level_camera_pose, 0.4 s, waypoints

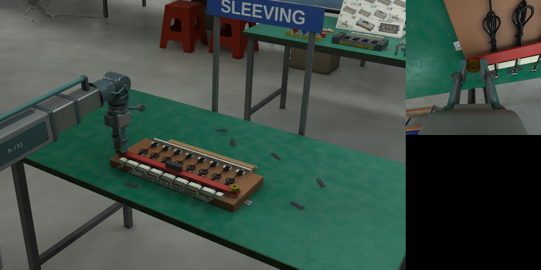R -273 833 1567, 0 100 0, 70 0 -71, 27. Base. Camera 903, 0 45 89, 100 -1 0
R432708642500600500570500429027 B500500500

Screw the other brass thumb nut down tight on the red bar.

R432708642500600500462500408019
